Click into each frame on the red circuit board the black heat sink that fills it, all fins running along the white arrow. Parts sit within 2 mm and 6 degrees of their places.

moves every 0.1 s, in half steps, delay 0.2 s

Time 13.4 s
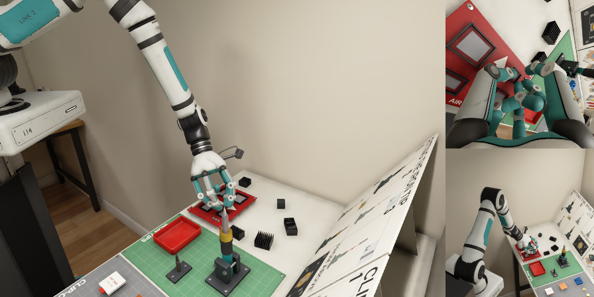C524 R492614406527581449428482433012t500477647i528491647m508510647r494505645l520507593e429472431

Rt500490500i511497500m505507500r497508501
Ri515495503
Ri516495503m503504500r496507501
Ri515495501r496506501
Ri513496500
Ri512496499
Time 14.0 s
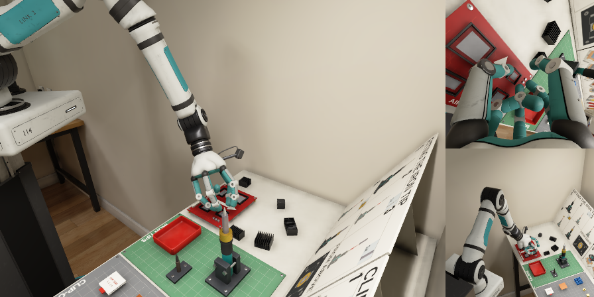C524 R492614406527581449428482433029t500468647i541487649m512516647r491512646l520507593e429472431

Ri512496498
Ri512496498
Ri510497498
hold
hold
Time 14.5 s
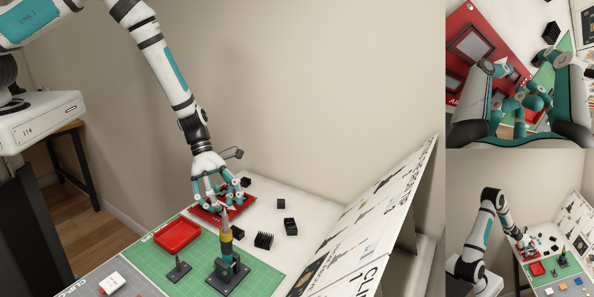C524 R492614406527581449428482433033t500468647i560481648m512516647r488516647l520507593e429472431

R506480502
R516464502501496498500
R528464503505488489500
R534478503509480480500
R538488504514476477500
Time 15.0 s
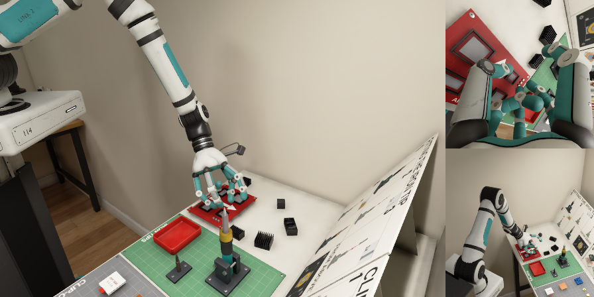C524 R494610407528581449428482432033t500468647i566479647m512516647r488516647l520507593e428470431

R540492506520474480500
R540494504522476485500
R538496504521476489500
R538498504520478495500
R538498504519478499500
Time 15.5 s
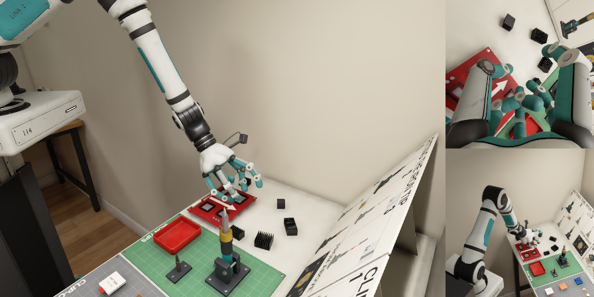C524 R505607409551580469443504418033t500468647i566479647m512517647r488516647l520507593e426466425

R536496503516478502500
R536498505511478505500
R536498503504478507500
R538498506500480508500
R538496506498482508500
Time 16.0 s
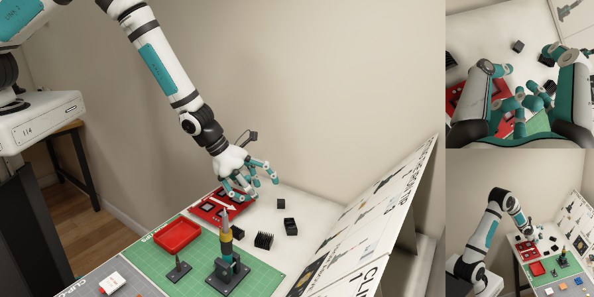C524 R516607411555583492460517410033t500468647i566479647m512517647r488516647l520507593e428468418

R533496507496482507500
R535496507494482509500
R541500509489482510500
R542506507485482509500
R537514508485486509500
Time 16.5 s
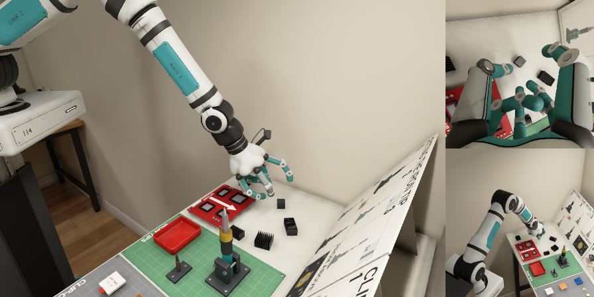C524 R526607413548587499476512404033t500468647i566479647m512517647r488516647l520507593e431473416

R528516505488490505500
R514508502
hold
hold
hold
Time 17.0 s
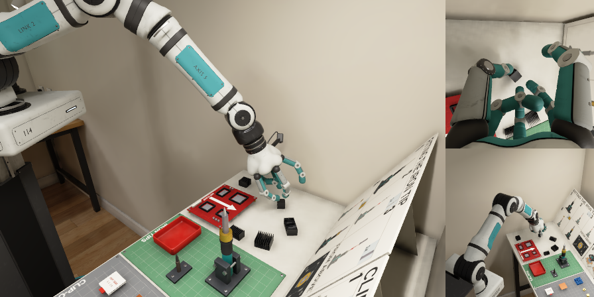C524 R535611414543590495487500401033t500468647i566479647m512517647r488516647l520507593e435482419

hold
R498514491498500499500
R500530485
R499538489
R499530496
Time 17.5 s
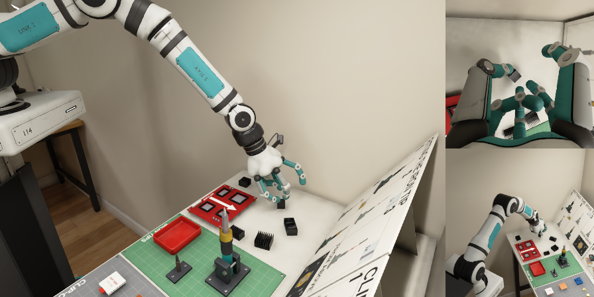C524 R535612414543590494487500401033t500468647i566479647m512517647r488516647l520507593e436483418

R499516498
hold
R496498499
hold
hold
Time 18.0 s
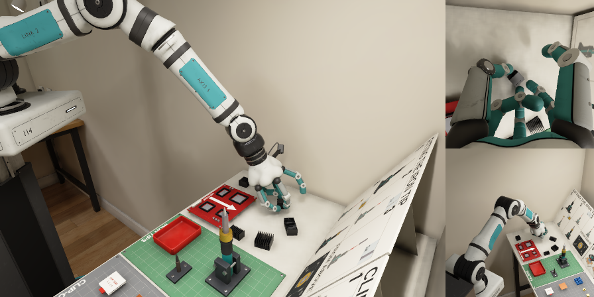C524 R535618412543590494487499401033t500468647i566479647m512517647r488516647l520507593e438488418

R498498493
R497496489
R497494489
R496490491
R497488489
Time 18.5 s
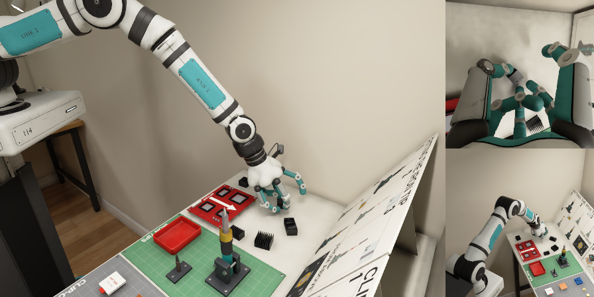C524 R535618411543590494487500401033t500468647i566479647m512517647r488516647l520507593e438487417

R497488487
R496490484
R496492484
R496492484
R495494486
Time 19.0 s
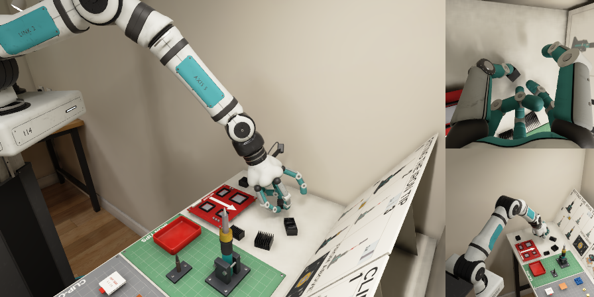C524 R534616408543590494487500401033t500468647i566479647m512517647r488516647l520507593e437486416

R497496489
R498496491
R499486502
R501474513
R500468525
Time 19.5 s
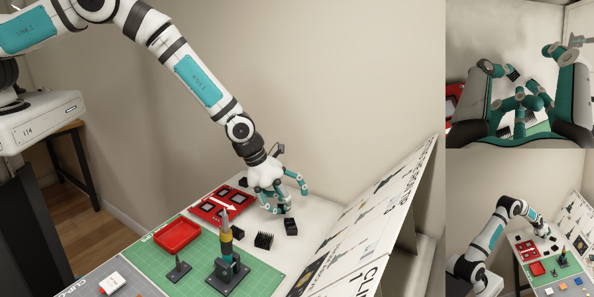C524 R534615406543590494487500401033t500468647i566479647m512517647r488516647l520507593e436485414

R503470530
R501482521
hold
hold
hold
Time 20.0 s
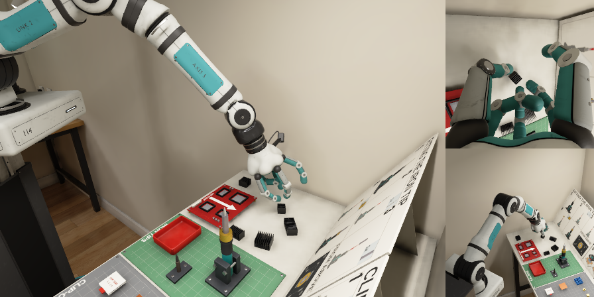C524 R535609411543590494487499401033t500468647i566479647m512517647r488516647l520507593e435481417

R497506487
R495516478
R495530480
R497538487
R498536493
R499526498
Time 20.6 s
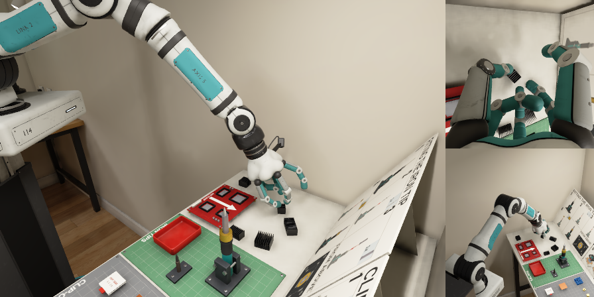C524 R534613408543590494487500401033t500468647i566479647m512517647r488516647l520507593e436483416

R498512499
hold
hold
hold
Rt500510500m495493500r505493500
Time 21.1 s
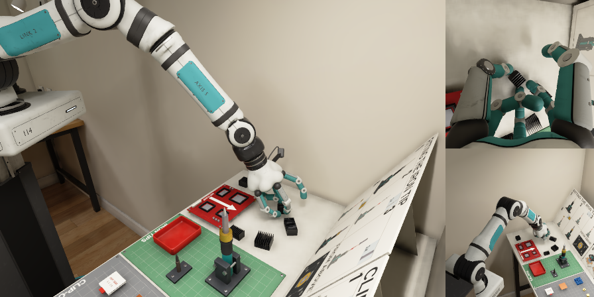C524 R534619408543590494487500401033t500468647i566479647m512517647r488516647l520507593e438488415

hold
Rr504494500
hold
Rt500504500m498497499r502497499
Rt500505499m497496498r503496498
Rt500507498m496495497r504495497
Rt500508496m496494496r504494496
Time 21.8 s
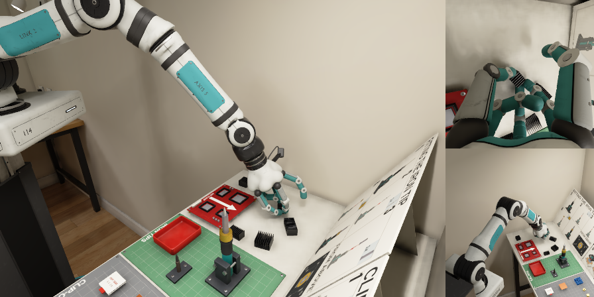C524 R534619408543590494487500401019t500476647i566479647m508511648r492511648l520507593e438488415

Rt500509495m496493495r504493495
Rt500509494m495492494
hold
hold
R494478498502500499500
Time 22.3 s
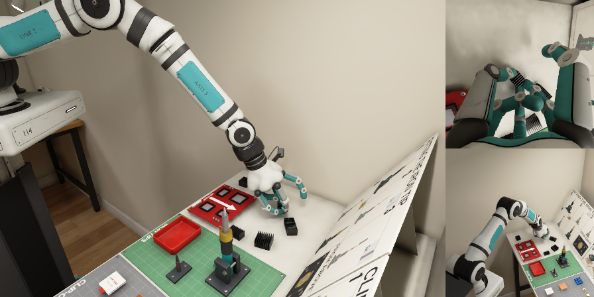C524 R534619408543590494487500401016t500477647i566479647m507510646r493510647l520507593e438488415

R490458497504502499500
R478454496509508496500
R466464495514512495500
R460474494514514495500
R458484495511516497500
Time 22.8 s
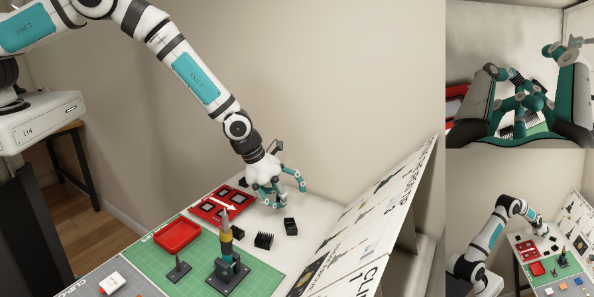C524 R533614408544590495485502401016t500476646i566479647m507510646r493510646l520507593e435481414

R458492495509516496500
R458494495507516498500
R458496495505516497500
R459498498505516497500
R459500498502516499500
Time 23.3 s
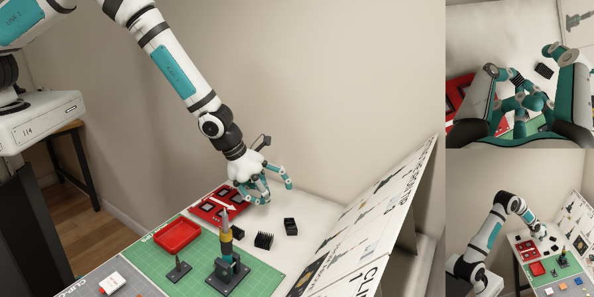C524 R522609407547588498470514405016t500477646i566479647m507510646r493510646l520507593e430472413

R460498496501516498500
R460498494498516499500
R460498494498516501500
R458500495497516503500
R458500495495516503500
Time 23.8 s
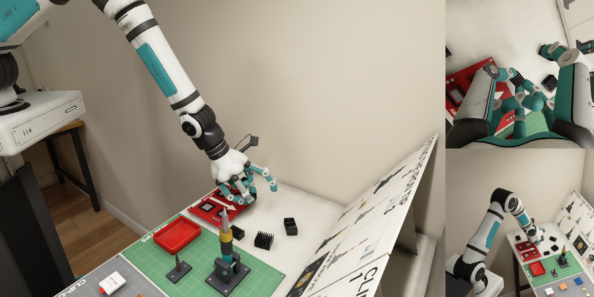C524 R512608406549587492457516411016t500477646i566479647m507510646r493510646l520507593e427467415

R457502497493516504500
R455502497492516506500
R453504496491516510500
R452508496493516513500
R459516498495512511500
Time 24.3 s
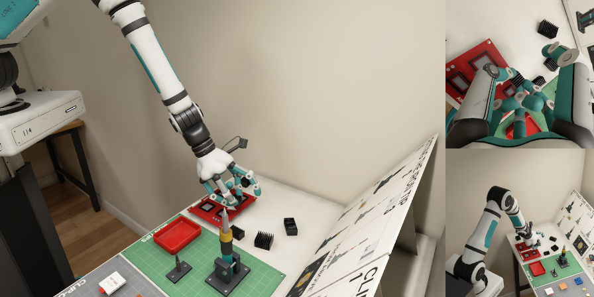C524 R502609405545588482445511417016t500477646i566479647m507510646r493510646l520507593e425464418

R470522496496508509500
R482516497
R492504498499502502500
R496500499
hold
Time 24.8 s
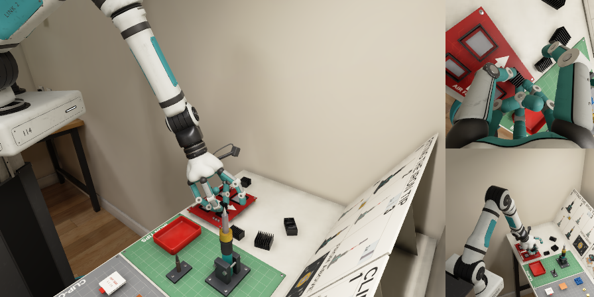C524 R492613404534590473436501423016t500477646i566479647m507510646r493510646l520507593e426465421

hold
R499502498
R501504498499500502500
R501506498
R499506498
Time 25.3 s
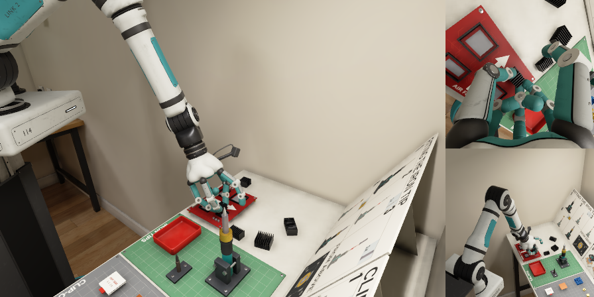C524 R492613405533590473435501424016t500477646i566479647m507510646r493510646l520507593e426465421

R499504498
R498502499
R498502499
R498502499
hold
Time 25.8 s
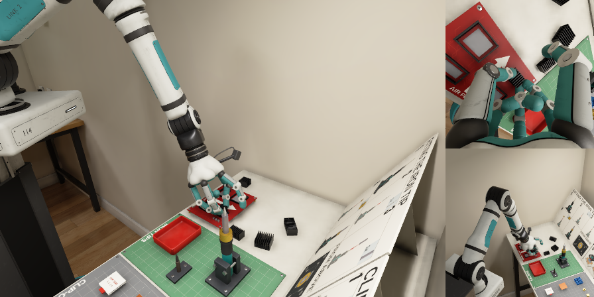C524 R492615404532590472435500424016t500477646i566479647m507510646r493510646l520507593e427467421

hold
Rt500490500m505507500r495507500
Rt500485499
Rt500487498
Rt500493500m504506501r495506501
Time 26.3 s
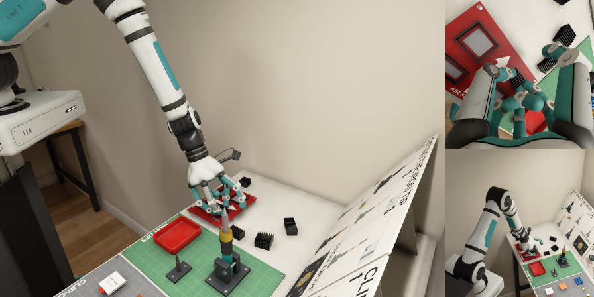C524 R492616404532590472435500424018t500475646i566479647m507511646r492511646l520507593e427467421

Rt500501501m502502501r498502501
Rt500504502m500500501r500500501
Rr501499500
hold
Rt500501500
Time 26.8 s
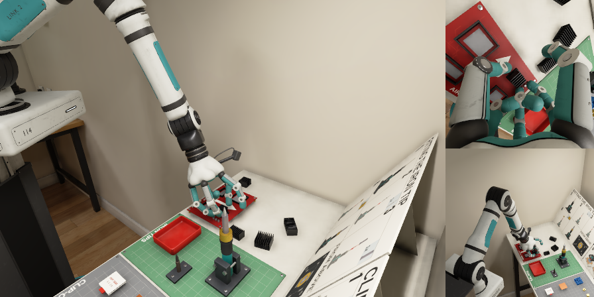C524 R492616405532590472435500424037t500465646i566479647m513518647r487518647l520507593e427467421

hold
hold
R499482498497502503500
R498468499493504504500
R497466497487502509500
R490474491482500514500
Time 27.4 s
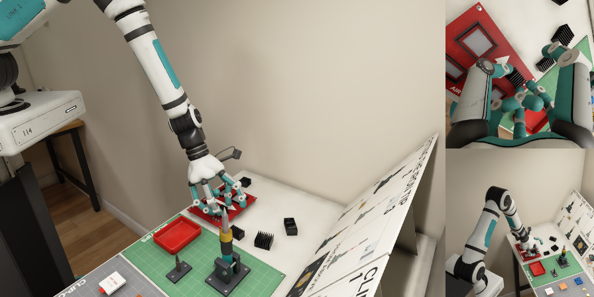C524 R492613404531590471435498424034t500467647i566479647m512517647r488517647l520507593e427466421

R485482486482500514500
R482490481484500512500
R486498484
R490506489
R495510495
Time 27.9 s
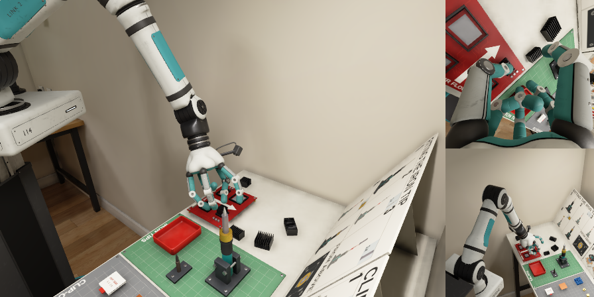C524 R489609401521588458436480426034t500467647i566479647m512517647r488517647l520507593e425464424

R499510498
R499512498
R499514496
R497516495
R496520493t500498502
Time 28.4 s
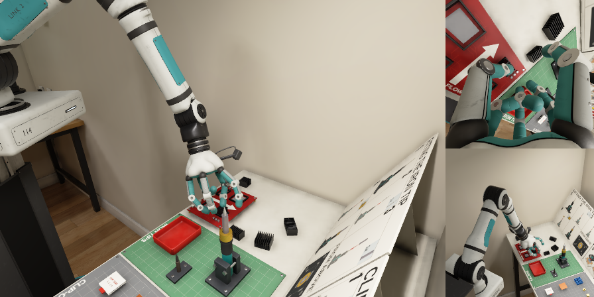C524 R489611401521588458436480426033t500469646i566479647m512517647r488517647l520507593e426466424

Rt500496503
Rt500493505
R492500492t500489506
R491486494t500486506
R496480499t500486504
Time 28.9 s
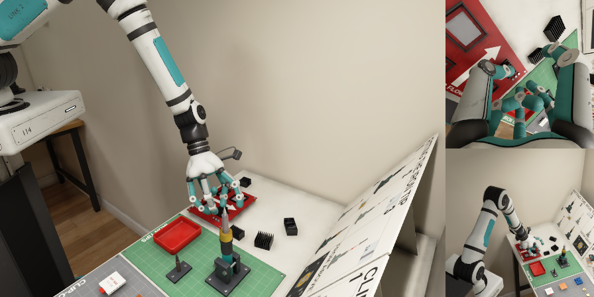C524 R489612401523588459436482426031t500471646i566479647m512517647r488517647l520507593e427467424

R503478505t500490501
R508488510506500493500t500500498
R511500513516500486500t500508497
R511510513521500483500t500509497
R508516510519500482500t500507498
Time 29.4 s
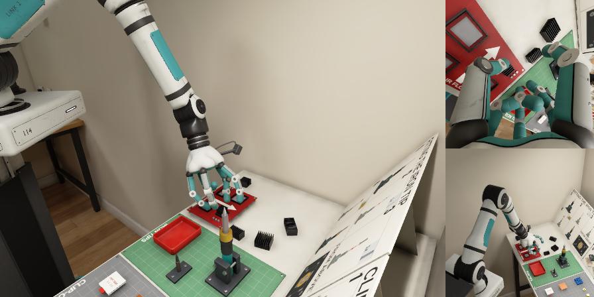C524 R490608402524589461435485425039t500459649i566479647m512517647r488517647l520507593e425464424

R503522505513500489500
R498526501
R496522499
R496516499
R499508498
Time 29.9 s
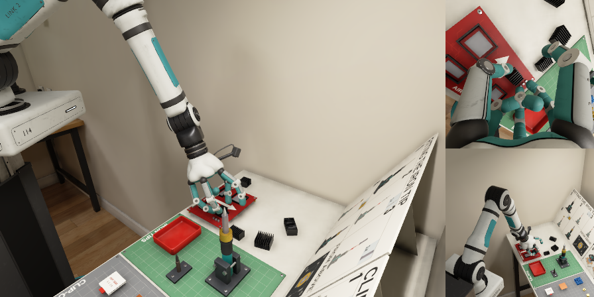C524 R492613405533590471434500425034t500467647i566479647m512517647r488517647l520507593e426465421

hold
hold
hold
Rt500511500m495493500r505493500
hold
hold
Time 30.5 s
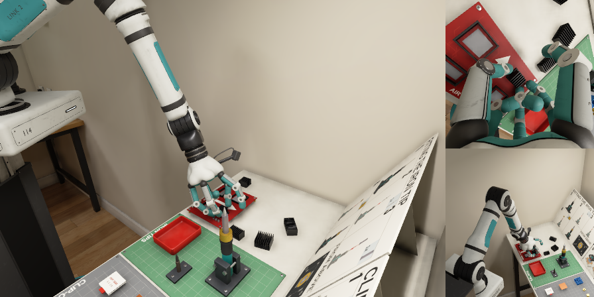C524 R492616405533590471434500425034t500467647i566479647m512517647r488517647l520507593e427467421

Rm498497499
Rt500503499m498497498r502497499
Rt500505498m498495498r503496499
Rt500506497m497494497r504494498
Rt500508496m497493496r505493497
Rt500509496m496493495r505493496
Rm496492495r504492495
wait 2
R498494499
R498492499
R499492498
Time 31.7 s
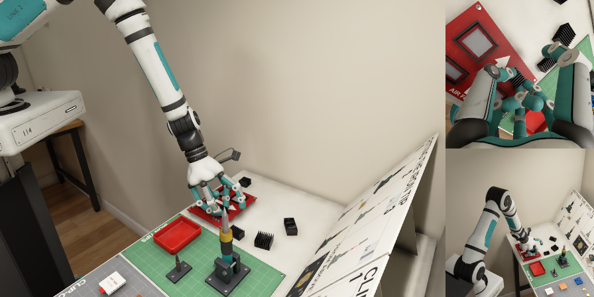C524 R492616404533590471434500425016t500477647i566479647m507510647r493511648l520507593e427467421

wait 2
R498494499
Rt500489500m505507500r495506500
Rt500487498
Rt500489496r495507500
Rt500493500m505506501r496506501
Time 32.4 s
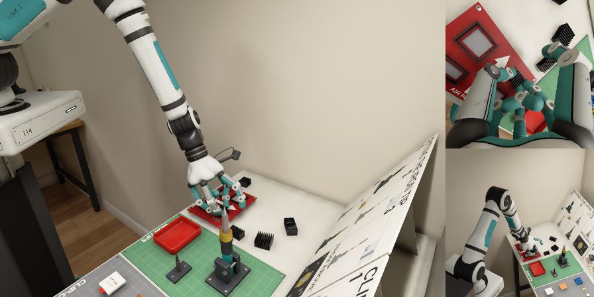C524 R492615404533590471434500425018t500475647i566479647m507511646r493511647l520507593e427467421

Rt500500501m502502500r499502500
Rt500502502
Rt500504501m499499500r501499499
hold
Rm499499500
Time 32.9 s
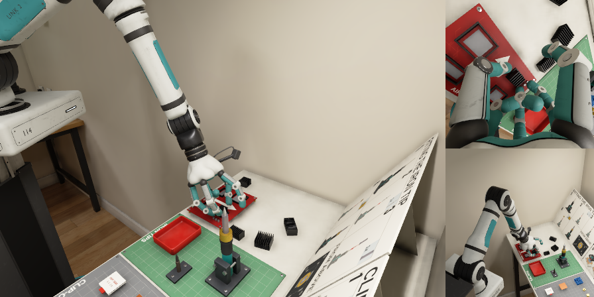C524 R492615405533590471434500425037t500465646i566479647m513518646r487518647l520507593e427467421

hold
hold
R499482498
R502464492
R515458475
R526466457
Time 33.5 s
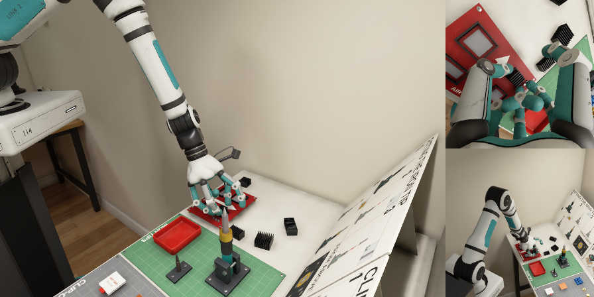C524 R492615405533590471434500425033t500467647i566479647m512517647r488517647l520507593e426466421

R537480444500502500500
R540494440
R532508450500502500500
R521512466
R511508482
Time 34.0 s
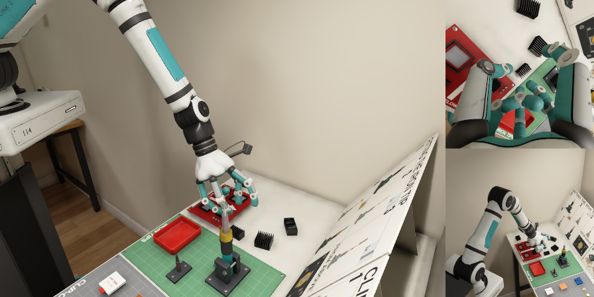C524 R500607393533590471434500425033t500467647i566479647m512517647r488517647l520507593e425464415

hold
hold
hold
hold
R492508492
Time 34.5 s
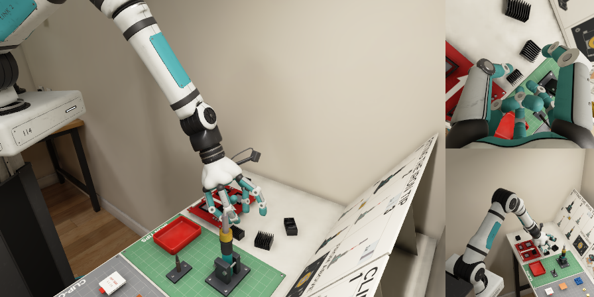C524 R503609389532590471433500426033t500467647i566479647m512517647r488517647l520507593e427467412

R486518484
R485530486500502500500
R492538492
R497534497
R496526499
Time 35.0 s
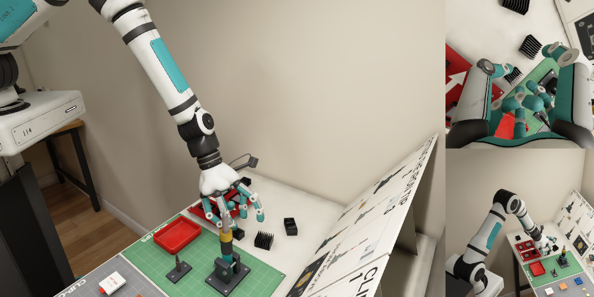C524 R501612387532590471433500426033t500467647i566479647m512517647r488517647l520507593e428469411

R498512499
R498502499
hold
hold
Rt500511500m495493500r505493500
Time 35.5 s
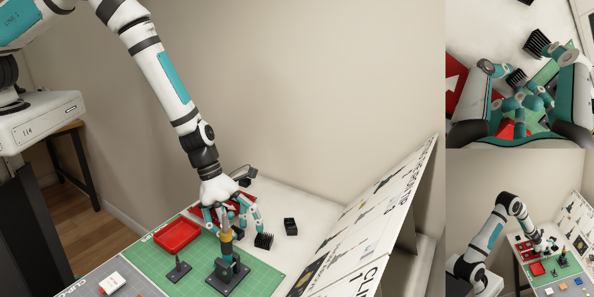C524 R501619386532590470433500426033t500467647i566479647m512517647r488517647l520507593e431474410

hold
hold
hold
Rt500503499m498496499r502496499
Rt500504498m497495498r502495498
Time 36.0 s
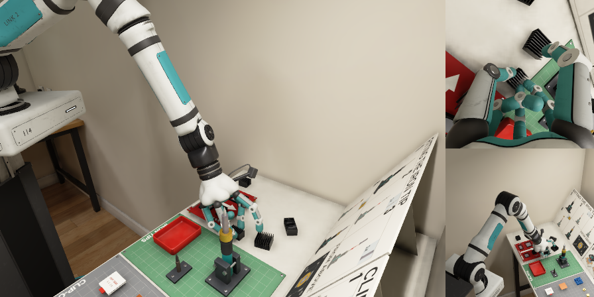C524 R501619386532590471433500426019t500476648i566479647m508511647r492512647l520507593e431474411

Rt500506497m497494497r503494497
Rt500507496m497493497r503493496
Rt500508495m497493496
Rt500509495r504493495
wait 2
R498478501500498500500
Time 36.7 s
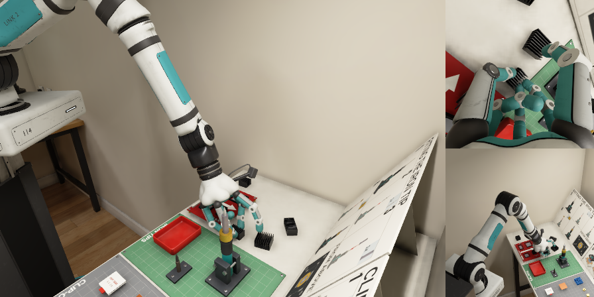C524 R501619386532590471433500426016t500476646i566479647m507510647r493510646l520507593e431474411

R497460505500492500500
R494458515500480500500
R492468523500470500500
R492476529501466502500
R494484531501464504500
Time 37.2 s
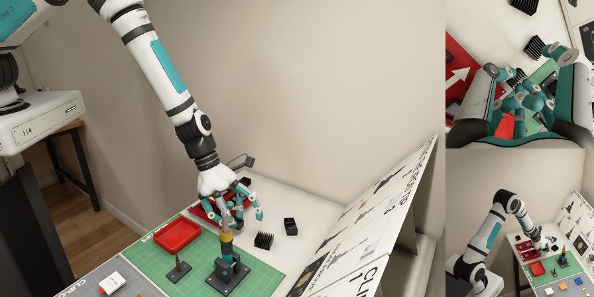C524 R500612389535590474441500419016t500476646i566479647m507510647r493510646l520507593e428468411

R494490531501464502500
R492494531501464502500
R492496531501464502500
R494496530501462502500
R492498529499464502500
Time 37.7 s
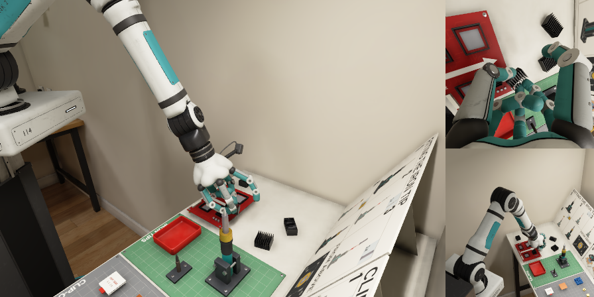C524 R499609398539591487471499404016t500476646i566479647m507510647r493510646l520507593e424464412

R492500529500464500500
R492500529502464501500
R493500527502464499500
R493498527501464498500
R492498529501464498500
